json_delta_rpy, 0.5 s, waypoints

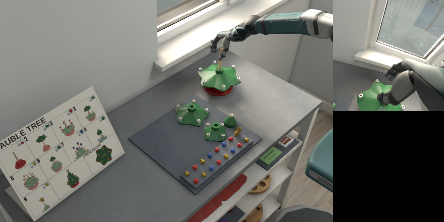R 700 30 205, 14 29 -95, 93 -38 2, 46, tips 15 16 124, 24 78 125, 7 78 125. Camera -146 1190 1195, 52 -52 -68, -71 -71 0

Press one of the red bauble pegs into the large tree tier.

{"arm": {"position": {"x": -53.2, "y": 154.3, "z": -24.4}, "rotation": {"roll": -7.6, "pitch": 2.0, "yaw": 23.8}, "thumb": {"thumb_x": 0.1, "thumb_y": 0.1, "thumb_z": 0.0}, "middle": {"middle_x": -0.1, "middle_y": 0.4, "middle_z": 0.0}}}
